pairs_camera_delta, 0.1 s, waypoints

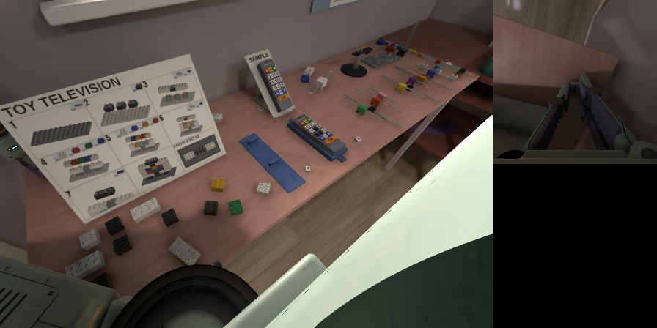R -573 18 590, 0 63 78, -79 -48 38, 13. Base. Camera 496, 0 -63 -78

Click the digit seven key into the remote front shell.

position x=+1 y=-17 z=-26 rotation rx=-0.5 ry=+0.0 rz=+0.0 grip=-5 | base forward=+0 left=+0 turn_left=+0.0
